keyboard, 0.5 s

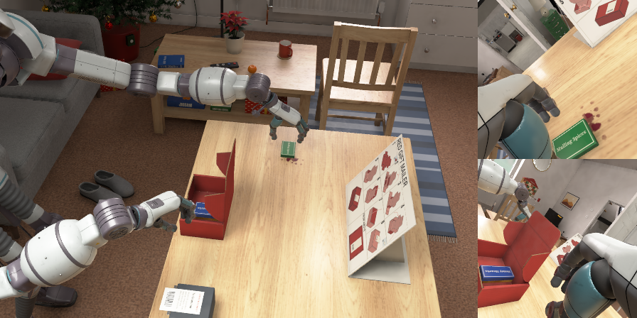R -154 1169 1103, 34 91 26, 71 -42 56, 24, tips 22 36 153, 30 80 154, 6 81 154. L 212 1318 1701, 4 99 13, -99 3 12, 79, tips 21 -8 153, 30 -107 155, 5 -108 154. Base. Camera 2161, 1 64 76, 100 -2 0

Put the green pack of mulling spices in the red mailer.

L> d10 f49
